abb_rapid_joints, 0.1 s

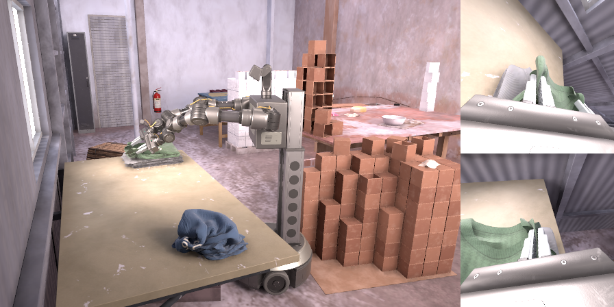R joints 93 6 -123 43 -20 -7 -67, 887 -122 898, 83 19 -53, 34 -92 19, 6. L joints 97 -2 -125 58 -36 -34 10, 826 50 895, 89 2 -46, 29 -80 53, 7. Torso joints 625. Base. Camera 416 2156 1467, -7 -96 -27, -100 7 0
T_ROB_R: MoveAbsJ [93.3,6.3,-122.7,42.9,-19.5,-7.3,-67.1], vmax, fine, tool0;
T_ROB_R: g_MoveTo 6.0;
T_ROB_L: MoveAbsJ [97.2,-2.5,-125.3,58.3,-36.3,-33.5,9.9], vmax, fine, tool0;
T_ROB_L: g_MoveTo 6.8;
Set_torso [624.7];
Set_base [0.0,0.0,0.0];

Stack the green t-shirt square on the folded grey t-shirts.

T_ROB_R: MoveAbsJ [90.8,5.0,-122.8,39.2,-17.0,-7.4,-69.6], vmax, fine, tool0;
T_ROB_R: g_MoveTo 4.1;
T_ROB_L: MoveAbsJ [94.2,-2.2,-123.6,55.8,-34.1,-36.0,6.9], vmax, fine, tool0;
T_ROB_L: g_MoveTo 4.5;
Set_torso [625.8];
